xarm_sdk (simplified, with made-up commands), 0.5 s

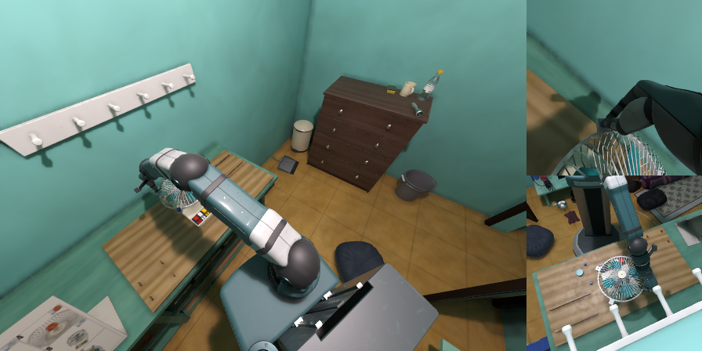R 735 311 956, 1 2 -100, 92 38 2, 0, tips 15 39 124, 17 50 125, 7 44 70. Base. Camera -1 129 1667, 54 -35 -76, -54 -84 0
arm.set_servo_cartesian([734.8, 310.9, 956.4, 178.9, -0.8, 112.5])
arm.set_gripper_position(0)
arm.move_thumb(14.9, 39.0, 124.2)
arm.move_index(16.7, 50.0, 125.1)
arm.move_middle(6.5, 43.8, 70.0)
base.move(0.0, 0.0, 0.0)

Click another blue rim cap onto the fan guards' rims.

arm.set_servo_cartesian([733.6, 309.7, 949.1, 180.1, -0.7, 112.8])
arm.move_thumb(15.9, 48.4, 121.6)
arm.move_index(18.9, 40.6, 122.1)
arm.move_middle(6.0, 43.8, 67.5)
